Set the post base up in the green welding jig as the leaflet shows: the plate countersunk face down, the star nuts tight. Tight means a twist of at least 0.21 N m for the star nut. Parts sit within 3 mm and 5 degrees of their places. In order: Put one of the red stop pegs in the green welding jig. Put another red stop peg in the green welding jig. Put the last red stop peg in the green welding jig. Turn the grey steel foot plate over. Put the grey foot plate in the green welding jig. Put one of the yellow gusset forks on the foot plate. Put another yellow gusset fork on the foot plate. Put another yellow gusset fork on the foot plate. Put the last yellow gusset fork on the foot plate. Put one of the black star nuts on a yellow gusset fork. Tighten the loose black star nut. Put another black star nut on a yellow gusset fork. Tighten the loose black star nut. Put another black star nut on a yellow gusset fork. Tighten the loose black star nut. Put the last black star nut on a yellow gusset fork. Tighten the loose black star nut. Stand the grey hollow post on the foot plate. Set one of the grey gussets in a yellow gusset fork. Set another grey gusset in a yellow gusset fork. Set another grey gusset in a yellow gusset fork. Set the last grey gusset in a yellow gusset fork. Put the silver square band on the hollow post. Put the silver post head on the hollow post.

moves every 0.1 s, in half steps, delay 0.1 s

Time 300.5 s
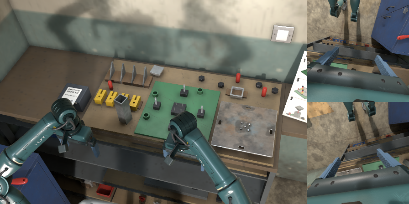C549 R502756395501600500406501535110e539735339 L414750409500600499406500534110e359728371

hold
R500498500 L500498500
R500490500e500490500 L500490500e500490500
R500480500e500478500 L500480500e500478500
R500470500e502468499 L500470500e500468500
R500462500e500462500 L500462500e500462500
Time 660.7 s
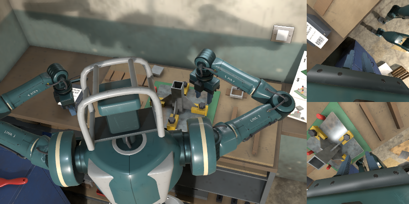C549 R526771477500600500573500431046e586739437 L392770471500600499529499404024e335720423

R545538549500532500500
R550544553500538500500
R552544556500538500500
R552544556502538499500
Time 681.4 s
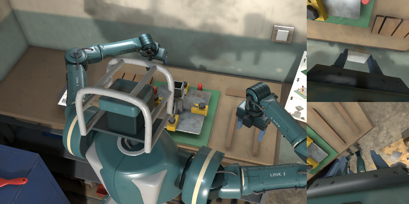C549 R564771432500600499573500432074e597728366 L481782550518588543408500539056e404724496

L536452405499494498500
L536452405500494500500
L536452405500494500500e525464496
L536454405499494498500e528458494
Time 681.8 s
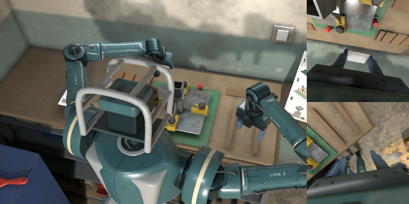C549 R564771432500600499573500432074e597728366 L488772530516588544406500535056e405717495

L536454402499494498500e535462493
L536458405500494500500e541466494
L536464408500494500500e545468493
L529482423e541478494
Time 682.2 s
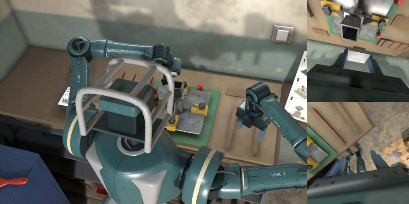C549 R564771432500600499573500432074e597728366 L496763510514588544405500530056e412710494

L518510451500498500500e527496499
L509520478e514504502
hold
L500500497
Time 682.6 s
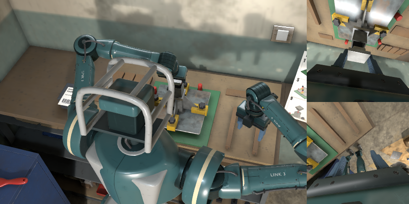C549 R564771432500600499573500432074e597728366 L499765501514589544404500529056e419707493

hold
hold
L500498500504500502500
L502502499511500504500
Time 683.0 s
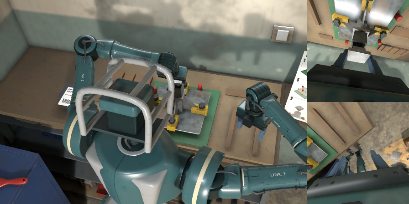C549 R564771432500600500573500432074e597728366 L499765501514589544404500529056e419707493

L503504498515500506500
L503506498516500508500
L503506498513500508500
L500506497509500506500
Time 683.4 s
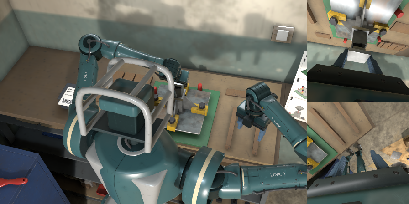C549 R564771432500600499573500432074e597728366 L500766501509584553404492528056e423706492

L499506498
L500504497501500502500
L502502496
L502500496499500498500
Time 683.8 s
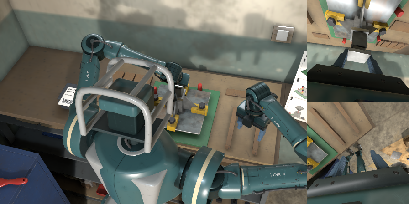C549 R564771432500600499573500432074e597728366 L500768501507583556405490528056e426706492

L500500497495500496500
L500502500491500494500
L500504503488500494500
L498506504487500492500
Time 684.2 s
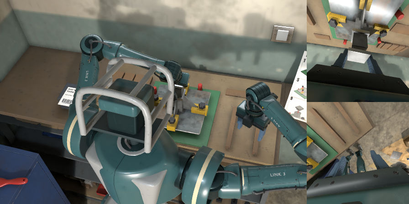C549 R564771432500600500573500432074e597728366 L500768501510585551404494529056e425707493

L500508503487500492500
L498508501
L500508500498500497500
L500510500
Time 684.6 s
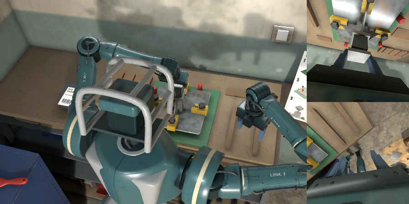C549 R564771432500600500573500432074e597728366 L500770501513588545404500529056e421710494

L500510500
L500510500
L499508498
L500512500
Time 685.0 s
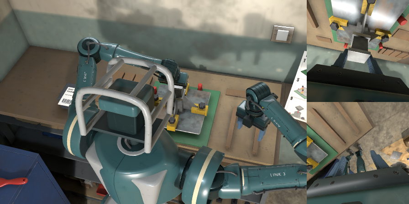C549 R564771432500600500573500432074e597728366 L500772501514588545404500529056e421711494

L500516500
L500498500
hold
hold
